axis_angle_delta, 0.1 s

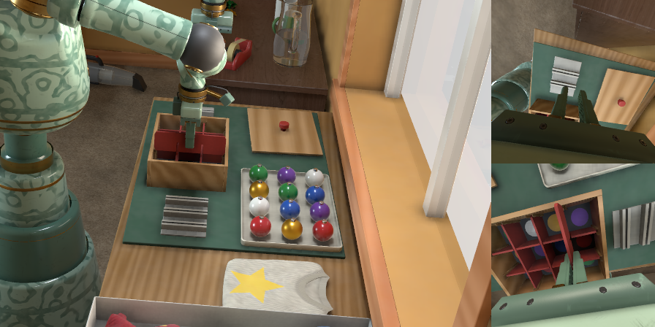R 383 -78 865, 0 0 -100, -28 -96 0, 3. L 508 240 957, 0 0 -100, 96 -29 0, 20. Base. Camera -31 -1631 1768, 29 81 -51, 95 -29 9

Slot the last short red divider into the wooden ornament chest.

right position: -0.1 0.0 -0.5; rotation: 0.24 -0.88 0.41 0.1; gripper: 0.0
left position: 0.0 0.0 0.0
base: 0.0 0.0 0.0
